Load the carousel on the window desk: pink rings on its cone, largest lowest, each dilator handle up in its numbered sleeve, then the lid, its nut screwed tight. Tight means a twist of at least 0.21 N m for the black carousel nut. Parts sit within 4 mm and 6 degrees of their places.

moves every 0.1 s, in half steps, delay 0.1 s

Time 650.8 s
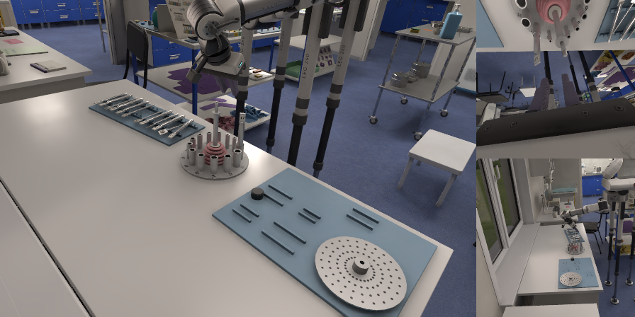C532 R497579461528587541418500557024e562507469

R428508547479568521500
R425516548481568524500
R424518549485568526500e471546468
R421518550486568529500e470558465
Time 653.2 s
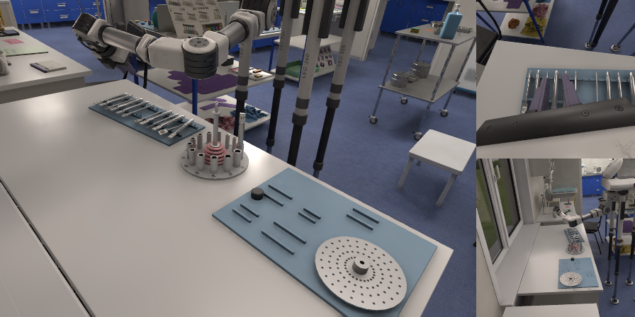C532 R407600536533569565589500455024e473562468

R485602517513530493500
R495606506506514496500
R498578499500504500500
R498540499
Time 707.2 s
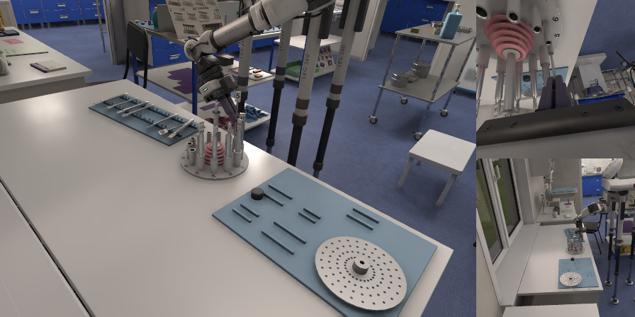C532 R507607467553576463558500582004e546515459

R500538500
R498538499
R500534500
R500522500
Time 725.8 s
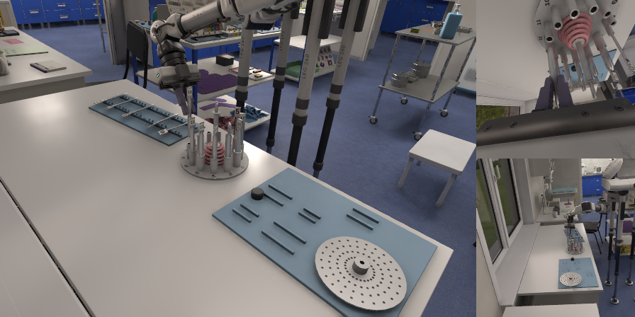C532 R474597453536577447583500556010e529512456

hold
R502502501
hold
hold
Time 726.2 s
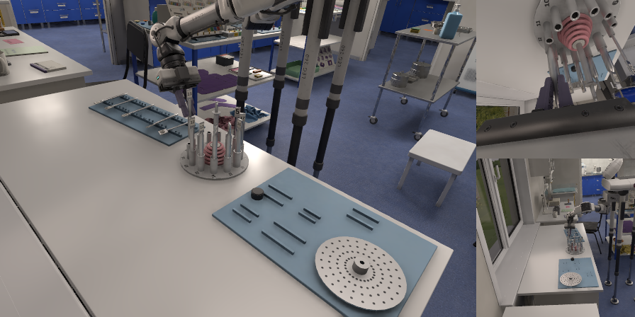C532 R474598453536577447583500556010e529513456

hold
R499500502
R496502503
R496508503
R499518502500498500500
R500526500
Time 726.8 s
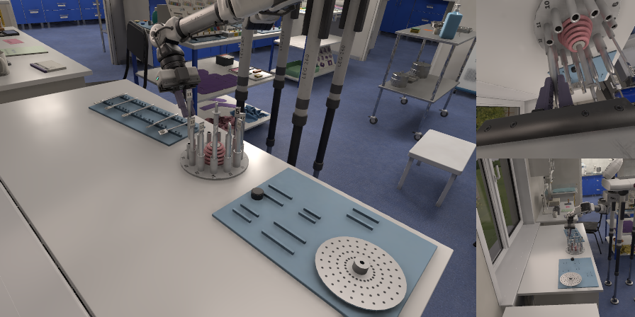C532 R473599454536577447583500556010e528514456

R500532500
R500538500
R500542500
R500542500
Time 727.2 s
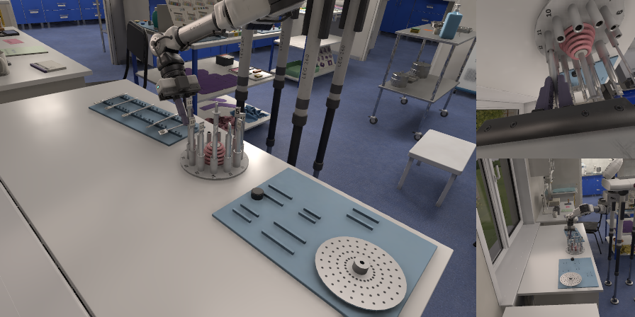C532 R474607454536577447583500556010e526519454

R499538502
R499526502
R499516502
hold
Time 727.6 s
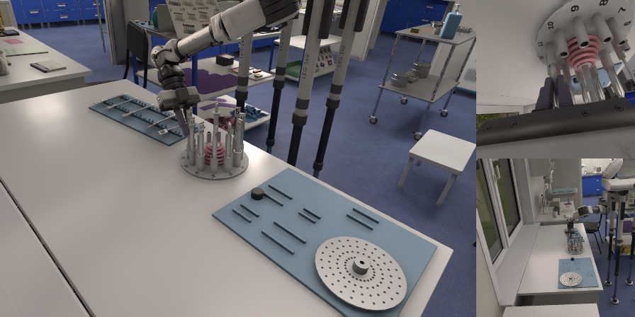C532 R474613454536576447583500556010e524523453

hold
hold
R499500502502500501510
R497500501502500501508
hold
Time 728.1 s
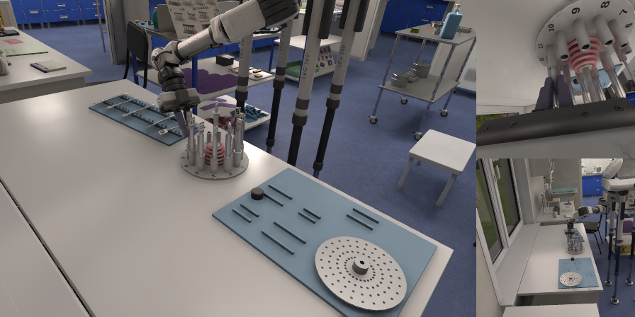C532 R474614454536577447583500556011e524523453

R500500500
hold
hold
hold
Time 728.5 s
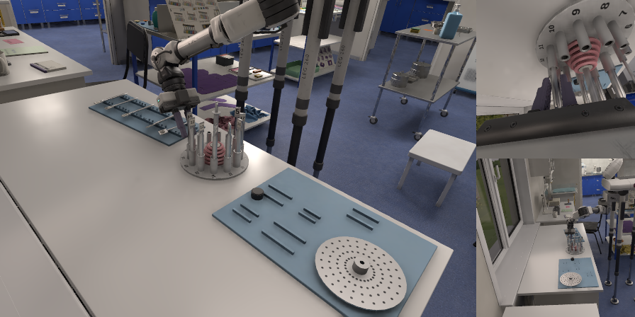C532 R473614454536577447583500556018e524523453

hold
hold
R495488506
R488478514500502500500
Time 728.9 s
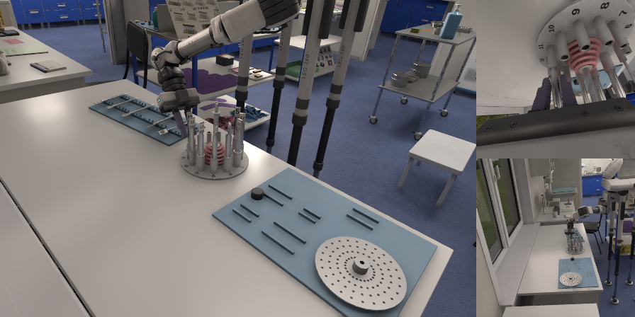C532 R473613454536577447583500556018e524523453

R484470523504504502500
R481470529509508504500
R481486529521520512500e540496504
R482506527536534518500
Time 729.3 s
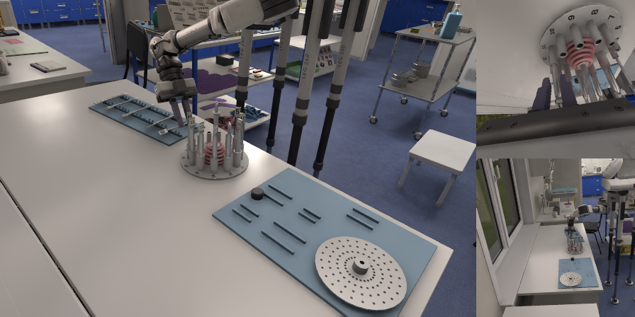C532 R469608460529582451587500550018e526520454

R482518536546542520500
R479520547553548520500
R475524559557550515500
R473524567559550512500
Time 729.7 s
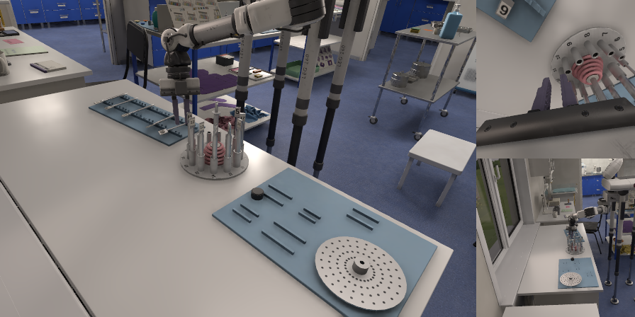C532 R465612469505598479598499518018e543524456

R475524572559548507500
R477524573558548500500e502564492
R479522574558548495500
R481520573559548489500
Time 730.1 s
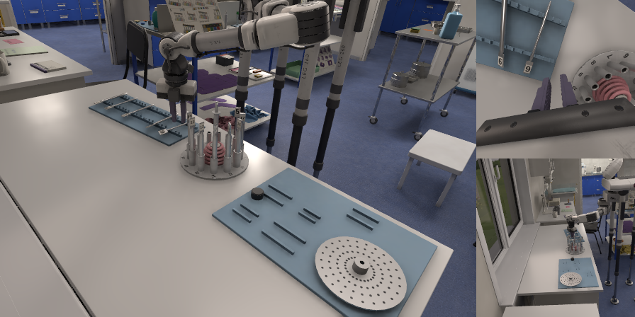C532 R460617485504598519599499483018e544536455

R486516569557548484500
R491512563555548480500
R495508551552548477500
R498504539549546473500
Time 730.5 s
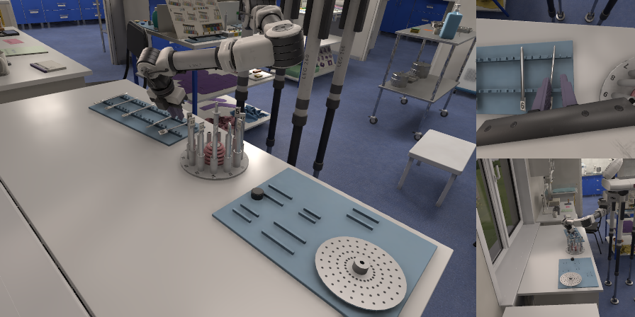C532 R458619497529581550586500450018e527549452

R501506525537538476500
R502510514525526481500
R502516505513514488500
R501518503
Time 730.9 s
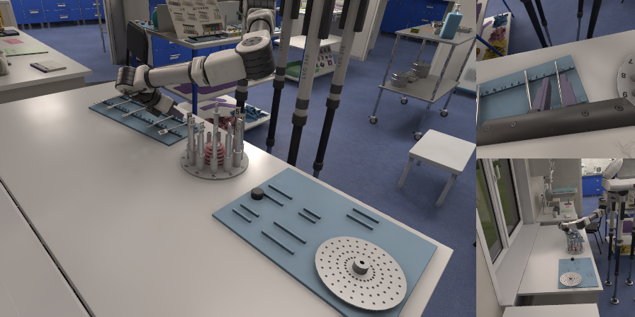C532 R458621501551565557574500433018e514556453

R503512499
hold
R500502500
hold
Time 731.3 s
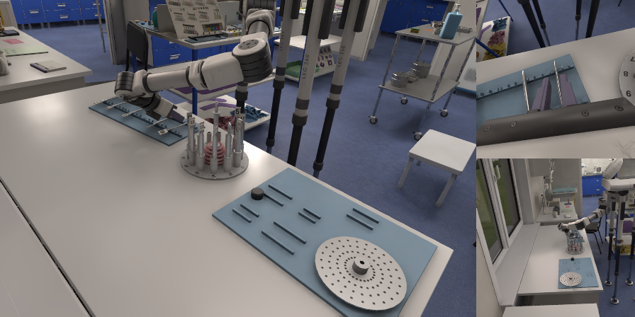C532 R459623501551564557574500433018e513557453

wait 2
R502502501502500501497
R504506500502500501497
R503516499
R500524500
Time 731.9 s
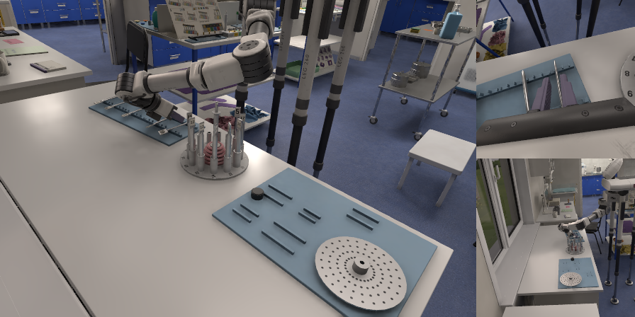C532 R459624501551564557574501433018e514558454

R500528500
R500528500
R500520500
R500510500
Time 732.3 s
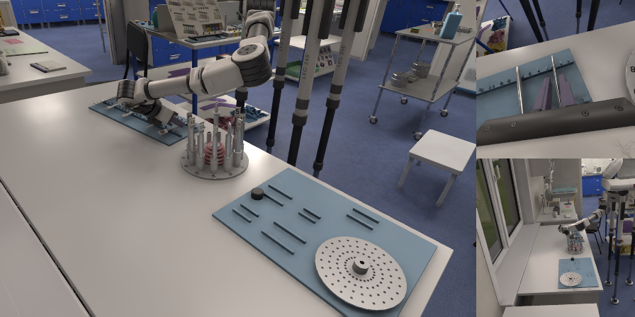C532 R459629501551564557574501433015e513561454

hold
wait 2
R500500500500500500485
hold
hold
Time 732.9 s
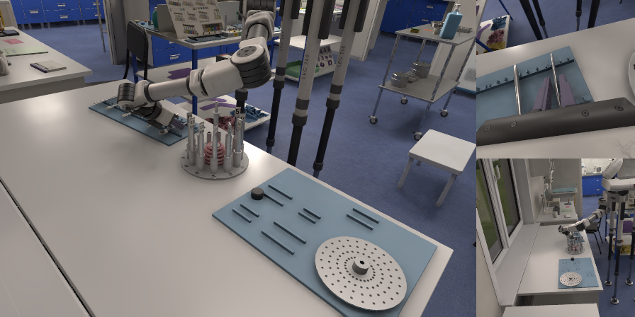C532 R459630501551564557574501433015e513561454

hold
hold
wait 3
R499488502
R500474500
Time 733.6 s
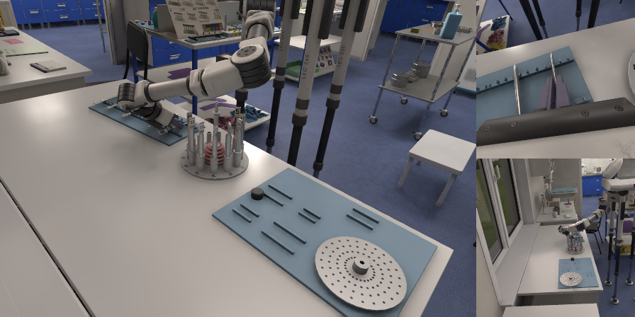C532 R459630501551564557574500433005e513560454

R499452497496496503500
R502436492493488505500
R505424480484472510500
R509420469474458516500
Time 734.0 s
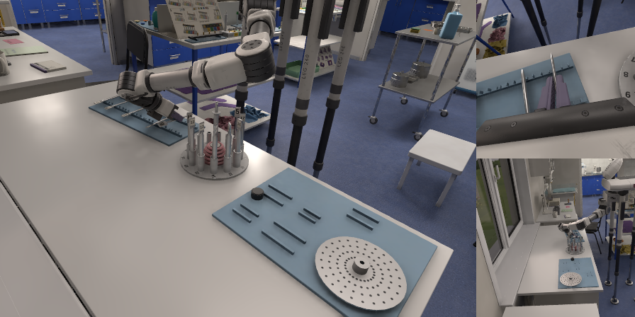C532 R459619500546568557578500437005e521552452

R509420455466448519500
R507426445462442519500
R508440439457440514500
R510454436455440509500
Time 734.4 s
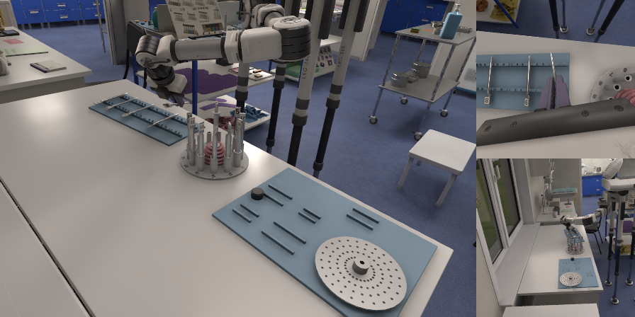C532 R461603490514586549596500472005e544536455

R514464440455440505500
R522468446455440500500
R531472455454440493500
R537472462454440488500
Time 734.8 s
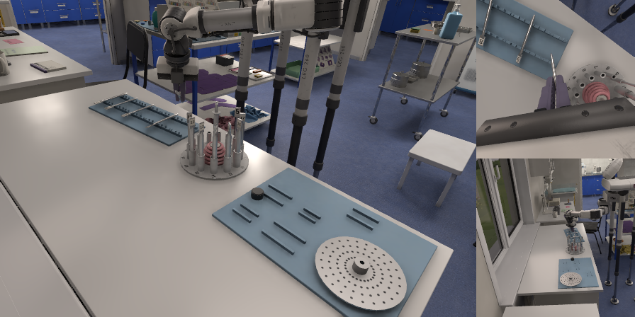C532 R464596478497598520599500516005e556518462

R541474471457440483500e508444520
R545476478459440480500e496484503
R548478484461438476500e482500491
R548478488463438471500e462488486
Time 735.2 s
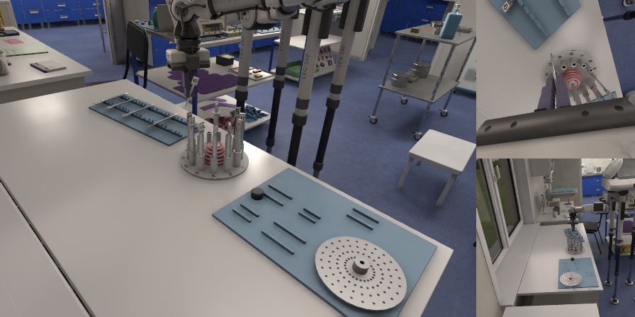C532 R473590472507599489583500556005e555511464

R547482495468438466500
R544484502471440463500
R537488507477440462500
R530490511481444462500
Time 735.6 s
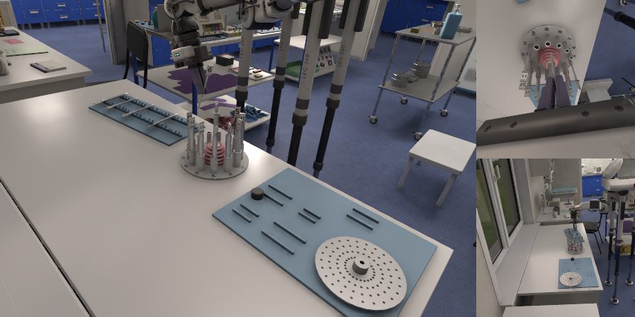C532 R483587471538590477550500586005e541504462

R523494512487454467500
R519498512494468477500
R519504507497484487500
R523514503
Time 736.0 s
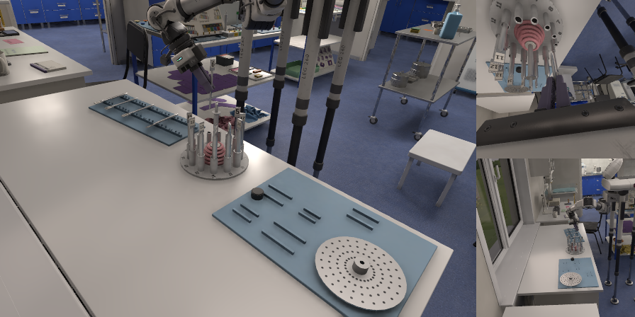C532 R488586473562577486523500597005e531502461

R540536495
R552554490
R552562490
R540558491
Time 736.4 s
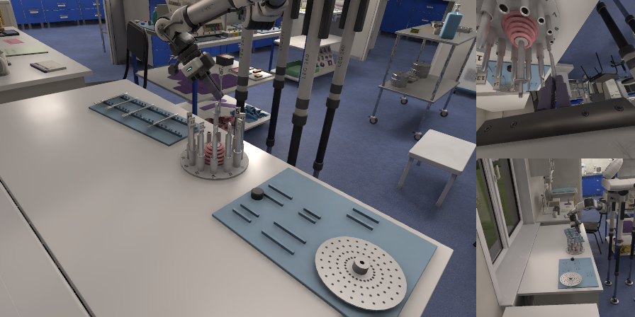C532 R497594472563577486522500598005e537507460

R523542494
R508522497
R502508501
R499502502500498500500
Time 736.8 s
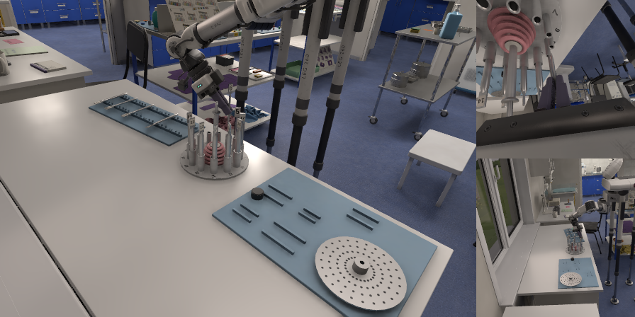C532 R501602471562577486522500598005e539510459

hold
hold
R499500502
R498502504
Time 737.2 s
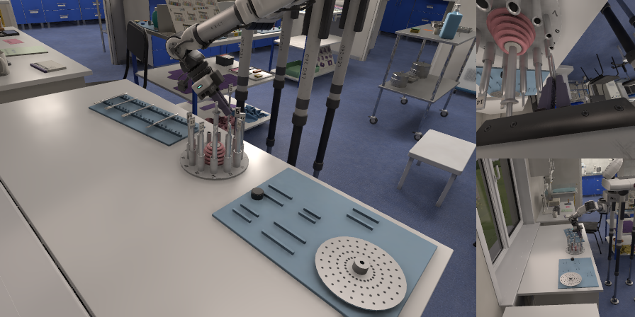C532 R501602471563577486521500598005e539510459

R498506504501502498500
R499514502
R500524500
R501532498
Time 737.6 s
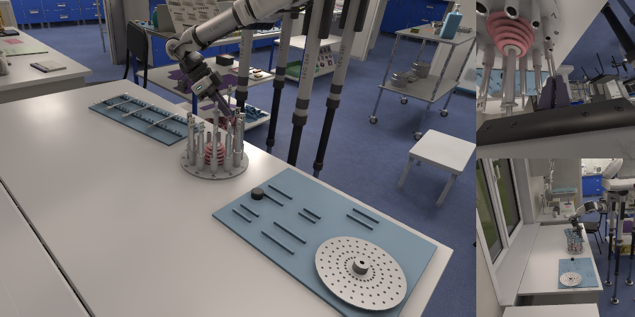C532 R501604472563576486522499598005e537512458

R501538498
R500542500
R499542502
R500538500
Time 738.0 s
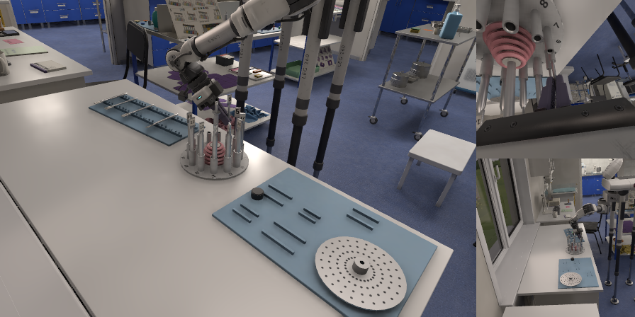C532 R501612472563576486522499598005e535518456

R500526500
R500514500
R499506502
Re505508498
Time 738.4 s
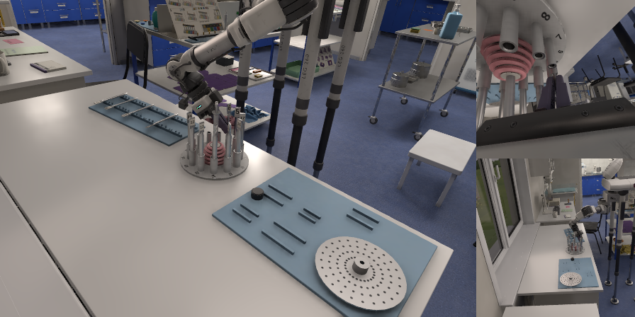C532 R501617472563576486522499598005e534521455

hold
hold
R500500500502500501510
R500500500502500501508
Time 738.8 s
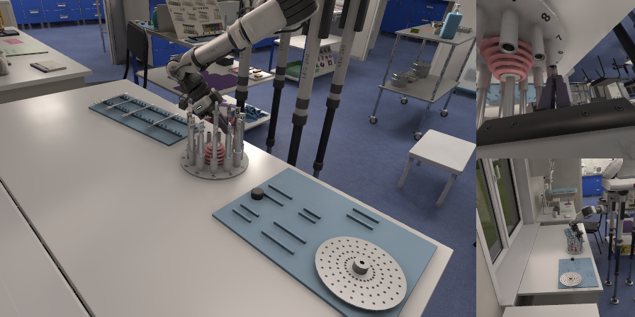C532 R501617472563576486522499597005e535522455

hold
hold
hold
hold
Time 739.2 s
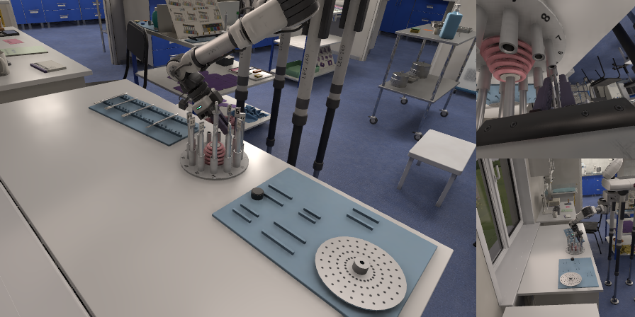C532 R501617472563577487522499597013e535522455

hold
hold
R490490502500500500504
R480480504
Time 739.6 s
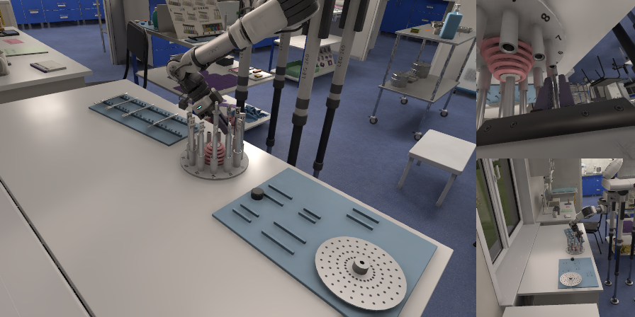C532 R500617472563577487522499598013e535521455

R469470509499502502500
R457470514501508507500
R440484526506524519500
R423502538510538529500
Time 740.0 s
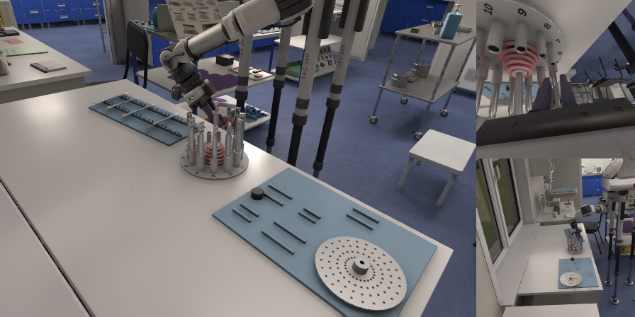C532 R491612475556581483530499595017e530519455

R407512552515548537500
R395514559521554539500
R389514565526556538500
R389514570530558535500e479546489
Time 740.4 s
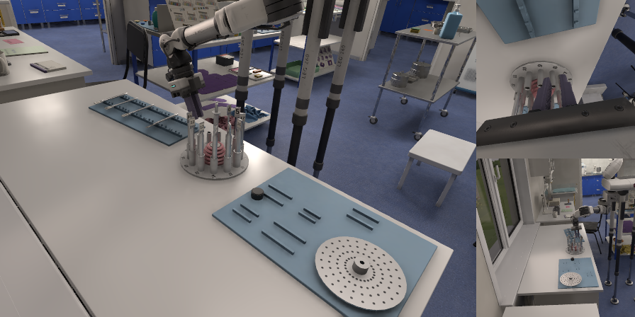C532 R470614488526595481563499578017e525523453

R388514572533558532500
R390514573537558529500
R394512574540556527500
R395510577543556521500
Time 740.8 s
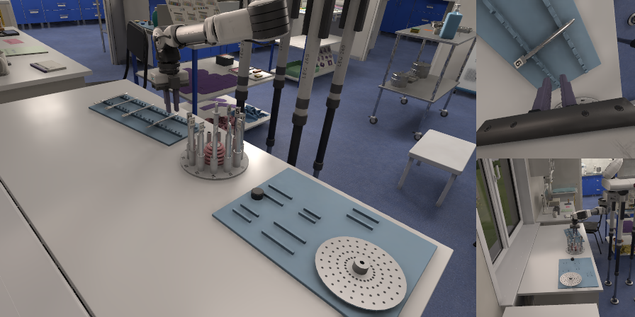C532 R448617503501600501589499545017e518534452

R397508576545558518500
R399508577547558512500e433584509
R401508578547556508500
R404506577548556502500
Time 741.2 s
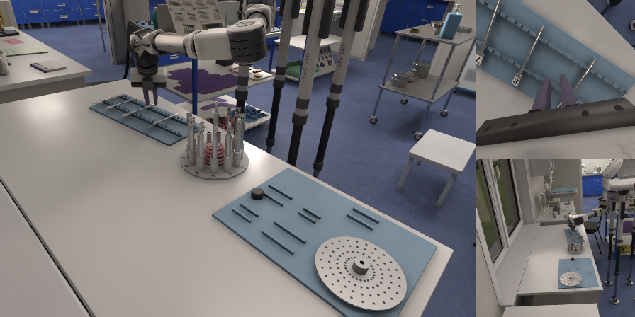C532 R427618520499594534600499505017e504550454

R408504577548558497500
R409502575546558494500
R413502571544556488500
R421502565540552487500
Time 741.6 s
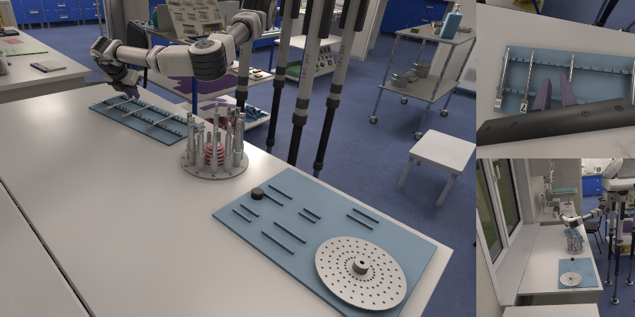C532 R408619535524578558593499463017e477563466

R441508551533542487500
R462512532521528490500
R481516515510514494500
R493518505503506499500
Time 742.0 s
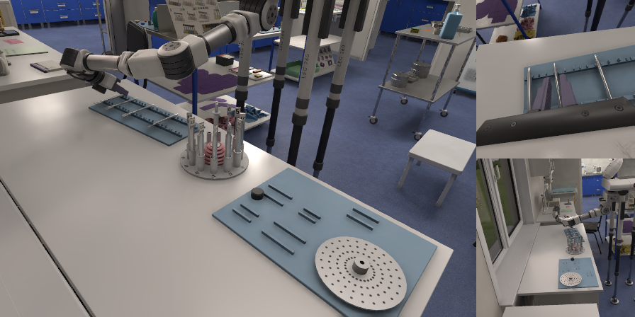C532 R399621543544564563582500443017e459568481

hold
hold
hold
R501504498
R504508497500498500500
